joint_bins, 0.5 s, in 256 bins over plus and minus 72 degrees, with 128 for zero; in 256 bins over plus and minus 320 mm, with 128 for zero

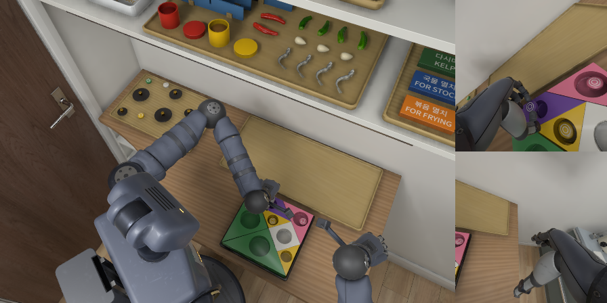R joints 85 65 -62 123 -110 90 -126, 492 -261 1076, 0 0 -100, 100 0 0, 96, tips 15 -12 123, 21 106 124, 4 106 125, -13 107 122, -28 104 102. L joints 90 18 -108 117 54 -99 132, 455 53 873, 0 0 -100, -86 -50 0, 12, tips 18 -28 107, 18 -64 108, 6 -45 63, -10 -42 56, -22 -42 51. Torso joints 663. Base. Camera 91 -295 2043, 26 44 -86, 84 -55 -3

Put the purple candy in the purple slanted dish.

128 128 128 128 128 128 128 255 128 128 128 128 128 128 128 128 128 128 128 128 128 128 128 127 125 128 125 128 128 128 0 128 128 128 128 128 128 128 128 128 128 128 128 128 128 128 128 128 128 128
